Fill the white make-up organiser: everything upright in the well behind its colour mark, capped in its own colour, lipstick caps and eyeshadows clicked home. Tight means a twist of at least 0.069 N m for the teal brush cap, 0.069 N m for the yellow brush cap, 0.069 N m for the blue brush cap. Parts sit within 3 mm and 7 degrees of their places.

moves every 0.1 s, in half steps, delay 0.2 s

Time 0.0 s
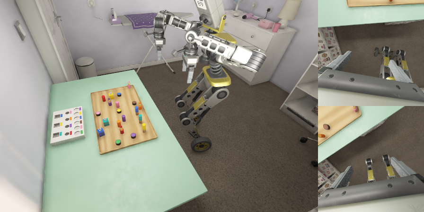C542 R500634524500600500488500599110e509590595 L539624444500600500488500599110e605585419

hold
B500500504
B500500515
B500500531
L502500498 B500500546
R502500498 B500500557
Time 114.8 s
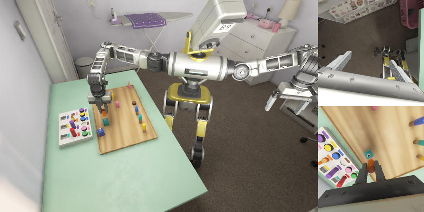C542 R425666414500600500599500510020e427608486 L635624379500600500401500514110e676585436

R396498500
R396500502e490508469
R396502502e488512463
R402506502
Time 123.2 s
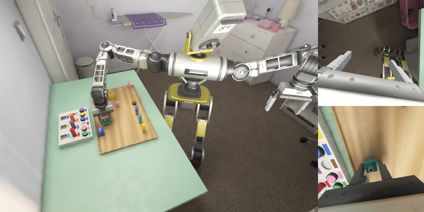C542 R425688415500600500590500544029e426608483 L635623379500600500401500514110e676585436

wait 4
R500484500
R498466498
R489440491
R477422485500502500500e502506506
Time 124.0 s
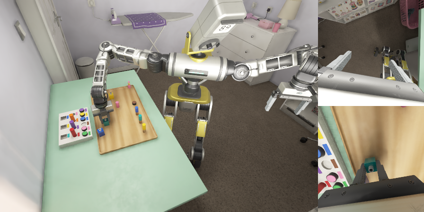C542 R425687416500600500590500544029e427608483 L635623379500600500401500514110e676585436

R457418475e496512492
R440424464
R427440453502502500500
R419458447
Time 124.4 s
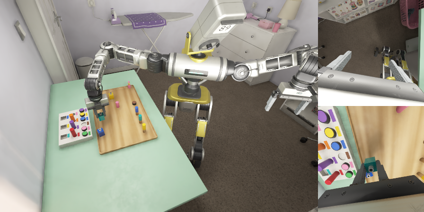C542 R420672412500600499590500543029e427609484 L635624379500600500401500514110e676586436

R413476445500502500500
R409488442
R407498442500502502500
R407504442
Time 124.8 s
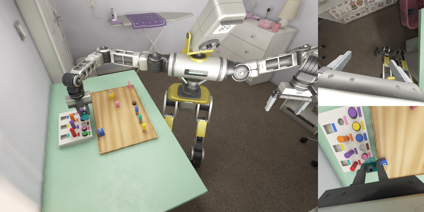C542 R403662402501600500591499542029e423611471 L635623379500600500401500514110e676586436

R415514447
R423524451498502504500
R444546465
R469572482
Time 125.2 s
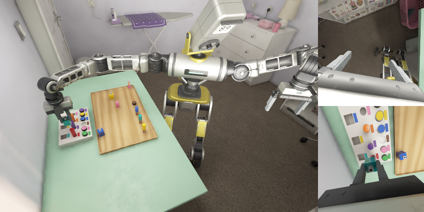C542 R384663390502600500591498541029e422613450 L635623379500600500401500514110e676586436

R486576495502500502500e507518476
R496558500e505510490
R500532500
hold
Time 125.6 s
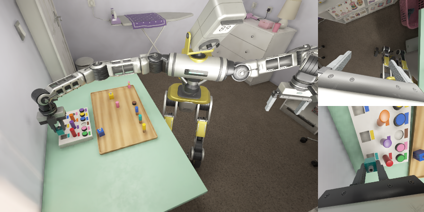C542 R376675386500600500592499540029e424617439 L635623379500600500401500514110e676586436

hold
hold
hold
hold
hold
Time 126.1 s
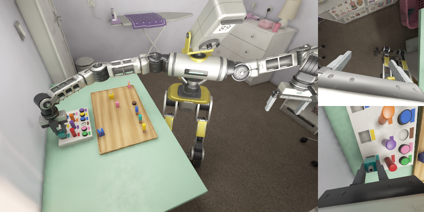C542 R376680386500600500592500540029e425618438 L635623379500600500401500514110e676586436

R498506500
R498514500
R500518500
R502518500
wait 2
